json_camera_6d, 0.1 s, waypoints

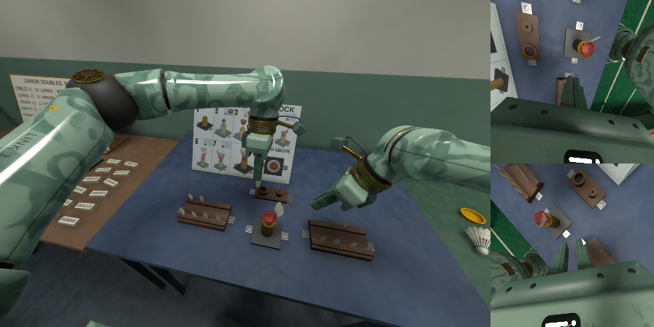R 186 98 413, -39 56 73, 67 -36 64, 16. L 34 31 441, -5 89 45, -29 41 -86, 0. Base. Camera 1353, 0 -75 -66
{"right": {"position": [0.186, 0.098, 0.413], "rotation": [-0.624, -0.745, 0.235, 0.675, -0.362, 0.643], "gripper": 0.016}, "left": {"position": [0.034, 0.031, 0.441], "rotation": [0.957, 0.174, -0.233, -0.286, 0.414, -0.864], "gripper": 0.000}, "base": [0.000, 0.000, 0.000]}

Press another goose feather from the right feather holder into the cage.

{"right": {"position": [0.213, 0.106, 0.418], "rotation": [-0.746, -0.630, 0.213, 0.580, -0.459, 0.673], "gripper": 0.016}, "left": {"position": [0.072, 0.048, 0.433], "rotation": [0.949, 0.203, -0.239, -0.299, 0.355, -0.886], "gripper": 0.000}, "base": [0.000, 0.000, 0.000]}
